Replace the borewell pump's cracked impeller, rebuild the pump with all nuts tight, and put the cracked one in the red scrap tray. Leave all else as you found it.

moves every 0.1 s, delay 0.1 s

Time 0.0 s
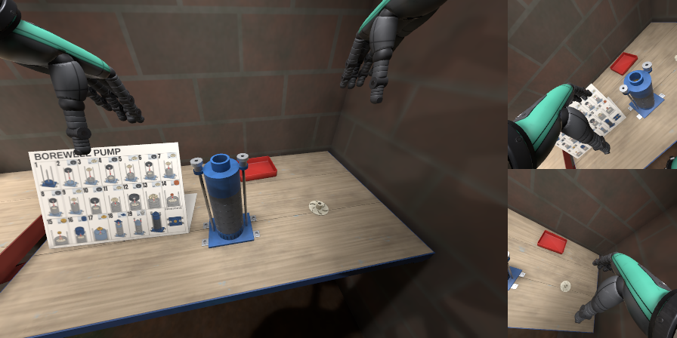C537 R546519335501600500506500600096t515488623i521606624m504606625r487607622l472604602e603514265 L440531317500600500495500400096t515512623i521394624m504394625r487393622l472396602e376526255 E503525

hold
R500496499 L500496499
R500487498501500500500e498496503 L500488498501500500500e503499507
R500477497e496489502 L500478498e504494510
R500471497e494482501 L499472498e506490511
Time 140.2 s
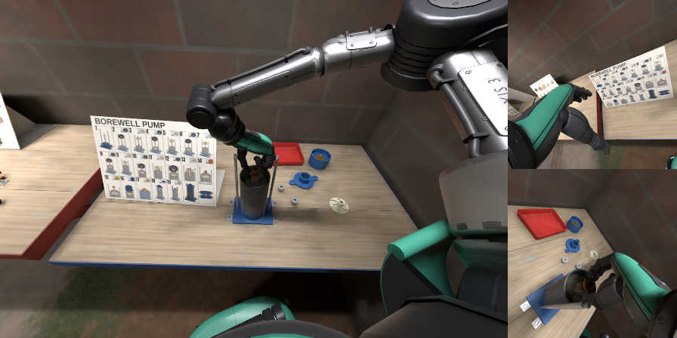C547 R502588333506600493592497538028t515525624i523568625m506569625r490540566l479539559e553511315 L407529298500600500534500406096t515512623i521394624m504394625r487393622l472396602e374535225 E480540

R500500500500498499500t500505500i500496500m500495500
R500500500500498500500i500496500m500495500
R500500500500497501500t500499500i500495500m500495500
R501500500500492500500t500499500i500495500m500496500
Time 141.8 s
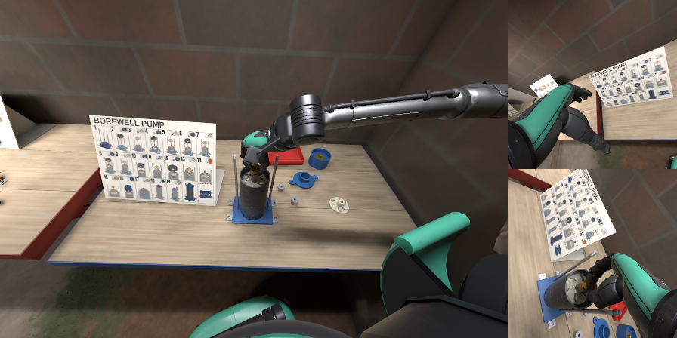C547 R502588333504600508427497568017t514530624i524562625m506563625r490541558l479540552e599522298 L407529298500600500534500406096t515512623i521394624m504394625r487393622l472396602e373535225 E480540

R499498498500459501500t504527490r500501499l500501499e509509493
R499498499500460501500e503516501
R499498499500459501500
R499498499500456501500t505528489r499501499e491518512 Le500500500
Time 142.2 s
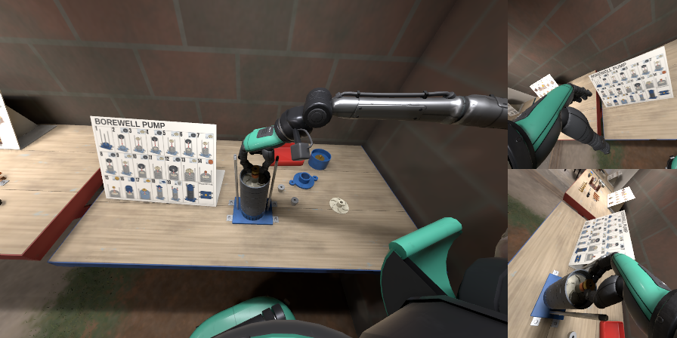C547 R502588334499600509401497517017t514530624i524562625m507562625r490542557l478541551e604528294 L407529298500600500534500406096t515512623i521394624m504394625r487393622l472396602e374535225 E480540

R499498499500453501500e484517518
R499498499499449501500
R499498499499444500500
R499498499499441500500
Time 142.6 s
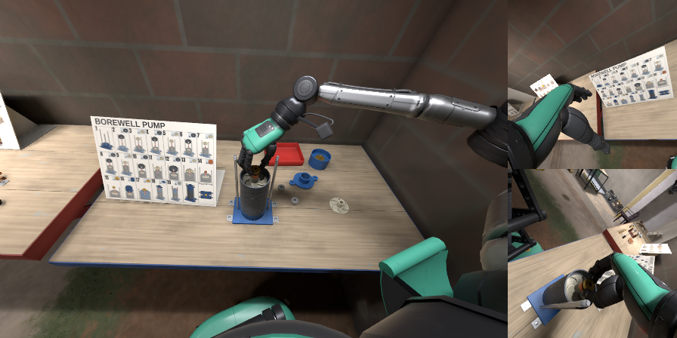C547 R502588334493600506413497450017t516530624i524562625m507562625r490542556l478541551e598534301 L407529298500600500534500406096t515512623i521394624m504394625r487393622l472396602e374535224 E480540

R499498500500440500500
R500497500500440500500e448499527
R500497500500440500500e447491522
R500497500500440499500
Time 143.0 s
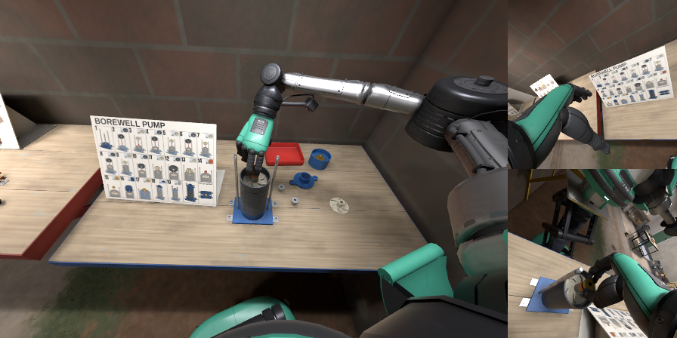C547 R502588333490599499480497402017t517530624i524563625m507562625r490542556l478541551e580535313 L407529298500600500534500406096t515512623i521394624m504394625r487393622l472396602e374535224 E480540

R500496500500440499500e452491512
R500498500501440499500t501527490r500501500e456480507
R500498501501440499500e463472502
R500498501501455498500
